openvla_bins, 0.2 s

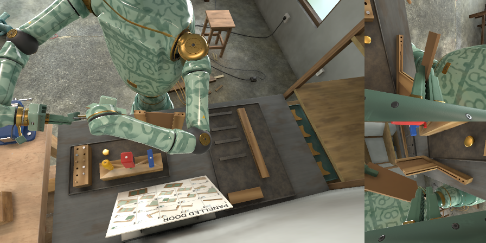R -445 -3 744, 81 10 58, -53 54 65, 6. L -273 -40 693, -33 -17 93, 23 -97 -10, 3. Base. Camera 961, 11 -42 -90

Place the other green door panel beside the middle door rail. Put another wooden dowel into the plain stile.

128 128 128 128 128 128 0 114 113 154 82 144 111 0 128 128 128
